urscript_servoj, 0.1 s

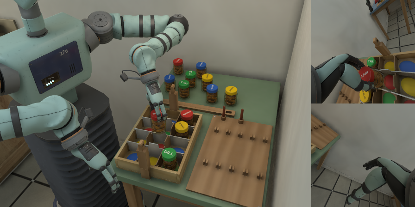R joints 96 68 -85 118 -141 81 -123, 508 -170 1037, -1 0 -100, 100 0 -1, 81, tips 13 -10 103, 18 89 104, 3 90 105. L joints 65 65 -57 134 79 -89 87, 425 130 997, 0 1 -100, -92 39 0, 41, tips 13 -11 105, 17 -64 105, 3 -65 105. Torso joints 266. Base. Camera 949 -384 1624, -56 55 -62, 75 66 -9
servoj([1.6780, 1.1942, -1.4854, 2.0650, -2.4578, 1.4064, -2.1535]) # right
rq_move(0) # right
set_thumb([0.013, -0.010, 0.103]) # right
set_index([0.018, 0.089, 0.104]) # right
set_middle([0.003, 0.090, 0.105]) # right
servoj([1.1395, 1.1303, -0.9874, 2.3364, 1.3739, -1.5572, 1.5246]) # left
rq_move(125) # left
set_thumb([0.013, -0.011, 0.105]) # left
set_index([0.017, -0.064, 0.105]) # left
set_middle([0.003, -0.065, 0.105]) # left
set_torso([0.266])
set_base([0.000, 0.000, 0.0000])

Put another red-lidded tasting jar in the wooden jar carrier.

servoj([1.6781, 1.1949, -1.4850, 2.0667, -2.4581, 1.4066, -2.1525]) # right
servoj([1.1424, 1.0949, -0.9995, 2.3291, 1.3676, -1.5541, 1.5112]) # left
rq_move(172) # left
set_thumb([0.014, -0.037, 0.099]) # left
set_index([0.017, -0.047, 0.101]) # left
set_middle([0.003, -0.055, 0.103]) # left
